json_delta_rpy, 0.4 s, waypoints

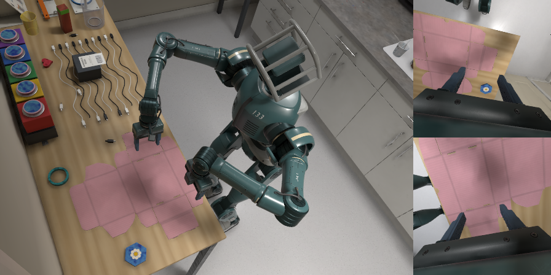R 502 -79 160, 7 16 -98, 100 -1 7, 77. L 435 193 254, 4 0 -100, 0 100 0, 73. Base. Camera 801 602 1415, -36 -42 -83, -89 43 17

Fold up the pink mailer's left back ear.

{"right": {"position": {"x": -0.1, "y": 0.1, "z": -1.2}, "grip": 0.36}, "left": {"position": {"x": 85.7, "y": -4.8, "z": -58.3}, "rotation": {"roll": 0.1, "pitch": -3.8, "yaw": 0.0}, "grip": 0.17}, "base": {"forward": -0.1, "left": -0.2, "turn_left": 0.0}}
